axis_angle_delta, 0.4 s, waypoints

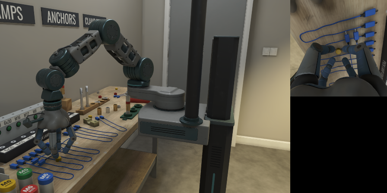R 388 394 44, 0 0 -100, 50 -86 0, 38, tips 0 -28 157, 29 0 157, 0 29 158, -28 0 158. Base. Camera -146 1024 452, 29 -92 -26, -95 -31 1

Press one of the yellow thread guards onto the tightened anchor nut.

position: 0.0 -0.1 -0.2; rotation: 0.73 -0.40 -0.55 0.2; thumb: 0.0 0.0 0.0; index: -0.1 0.0 -0.1; middle: 0.0 0.0 0.0; ring: 0.0 0.0 -0.1
base: 0.0 0.0 0.0
